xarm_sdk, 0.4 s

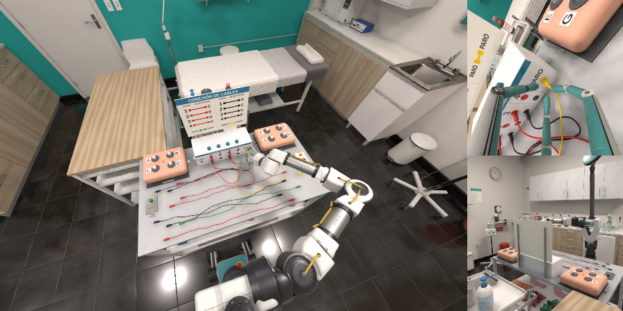R 700 -291 75, 77 9 -63, -62 -7 -78, 28, tips 0 -23 200, 14 14 200, -14 12 200. Base. Camera 151 -29 968, 53 -14 -84, -27 -96 0
arm.set_servo_cartesian([700.1, -290.9, 75.3, -128.8, -0.1, -83.5])
arm.set_gripper_position(137)
arm.move_thumb(0.0, -22.7, 199.8)
arm.move_index(14.3, 14.4, 200.0)
arm.move_middle(-13.6, 12.4, 200.1)
base.move(0.0, 0.0, 0.0)

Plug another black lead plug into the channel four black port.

arm.set_servo_cartesian([636.6, -224.0, 118.4, -128.8, 0.0, -70.4])
arm.set_gripper_position(127)
arm.move_thumb(0.0, -19.7, 199.8)
arm.move_index(16.3, 10.4, 200.0)
arm.move_middle(-16.6, 10.4, 200.1)
base.move(-0.2, 0.0, 0.0)
